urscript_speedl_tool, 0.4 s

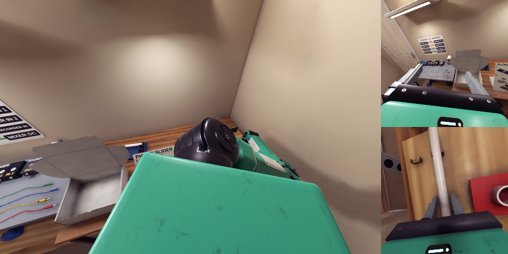R 333 820 487, -30 91 -27, -30 18 94, 33. L -462 201 -182, -57 27 78, 80 39 45, 110. Base. Head -78 45. Camera 851, 0 71 71, 100 0 0

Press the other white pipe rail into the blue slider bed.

speedl(in_tool([0.000, -0.001, 0.002, 0.00, 0.00, 0.00]), a=5) # right
rq_move(255) # right
speedl(in_tool([0.000, 0.000, 0.000, 0.00, 0.00, 0.00]), a=5) # left
rq_move(0) # left
set_base([0.000, 0.000, 0.000])
set_head([0.00, 0.00])
